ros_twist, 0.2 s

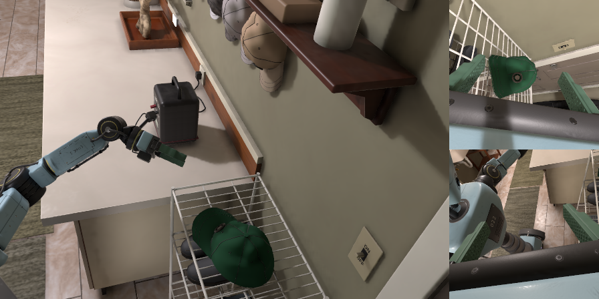R 331 -92 1336, -31 79 -52, 95 29 -12, 110. L 527 472 1170, 81 -52 -27, -15 -63 76, 110. Camera 316 -303 1908, 31 70 -65, 94 -32 10

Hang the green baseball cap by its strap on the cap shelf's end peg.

right_twist: {linear: {x: 0.000, y: 0.000, z: 0.000}, angular: {x: 0.00, y: 0.00, z: 0.00}}
right_gripper: {position: 0.110}
left_twist: {linear: {x: 0.048, y: -0.051, z: -0.098}, angular: {x: -1.00, y: 0.36, z: -0.29}}
left_gripper: {position: 0.110}
